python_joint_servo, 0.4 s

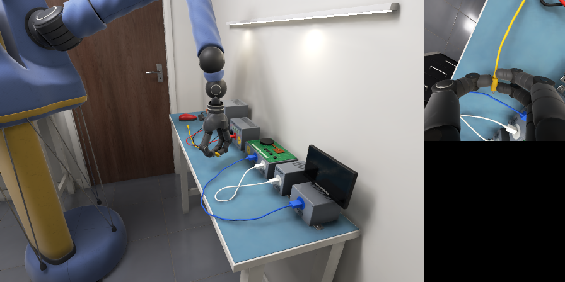R joints 124 39 113 112 37 10 132, 235 -858 50, -4 -2 -100, 98 -21 -4, 4, tips 0 -14 158, 15 11 159, -15 14 160. Torso joints 720. Base. Camera -471 -1287 491, 77 48 -42, 53 -85 0
arm.servo_j([2.171, 0.675, 1.967, 1.947, 0.638, 0.175, 2.309])
arm.gripper.move(0.004)
arm.move_thumb(0.000, -0.014, 0.158)
arm.move_index(0.015, 0.011, 0.159)
arm.move_middle(-0.015, 0.014, 0.160)
torso.move(0.720)
base.move(0.000, 0.000, 0.000)

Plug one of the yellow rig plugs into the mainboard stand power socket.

arm.servo_j([2.086, 0.626, 1.984, 1.884, 0.683, 0.185, 1.989])
arm.gripper.move(0.000)
arm.move_thumb(0.000, 0.008, 0.143)
arm.move_index(0.015, -0.006, 0.149)
arm.move_middle(-0.015, -0.005, 0.149)
